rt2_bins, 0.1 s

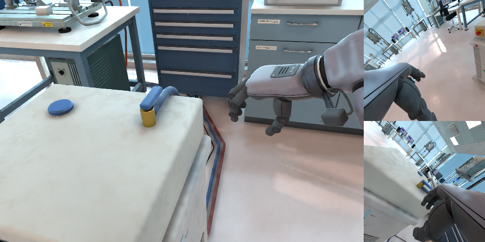R 341 -387 129, 23 -23 -94, 94 -20 28, 53, tips 15 12 124, 23 80 126, 5 80 125, -14 80 122, -35 82 109. L 592 425 248, 0 0 -100, -100 0 0, 96, tips 15 12 123, 26 -105 124, 5 -106 125, -16 -106 122, -40 -102 103. Camera 318 71 453, 28 -77 -58, -95 -29 -7

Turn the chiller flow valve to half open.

0 145 124 133 127 130 129 122 128 127 128 128 128 128 128 128 128 128 128 128 128 128 128 128 128 128 128 128 128 0 128 128 128 128 128 128 128 128 128 128 128 128 128 128 128
